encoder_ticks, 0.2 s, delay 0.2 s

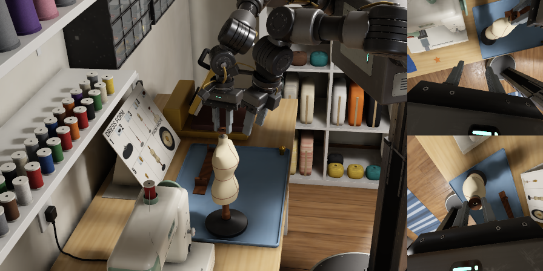R joints 109 -17 -121 60 -62 32 -59, 577 78 367, 4 6 -100, 78 -63 -1, 28. L joints 127 42 -119 107 -65 21 -74, 543 277 474, 17 -19 -97, -76 -65 0, 50. Torso joints 892. Base. Camera 904 1486 1167, -16 -85 -50, -98 21 -5
3291,1858,674,2735,1342,2412,1374,28,3495,2530,698,3264,1314,2289,1212,50,892,0,0,2048

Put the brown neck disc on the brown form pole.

3275,1855,668,2731,1350,2400,1374,0,3495,2530,698,3264,1314,2289,1212,50,892,0,0,2048
